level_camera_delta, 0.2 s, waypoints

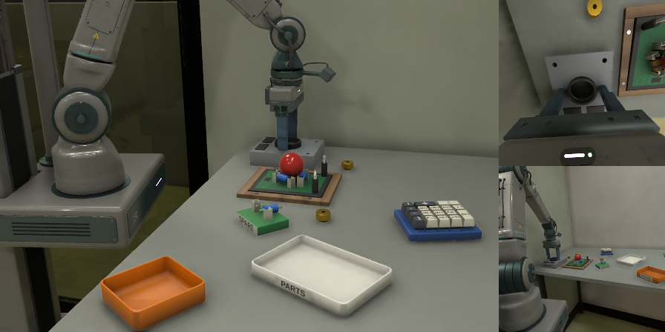R 73 350 1158, 0 100 0, -31 0 -95, 69. Camera 396, -1 33 94, 100 3 0

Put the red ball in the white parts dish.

R500496499500500500500
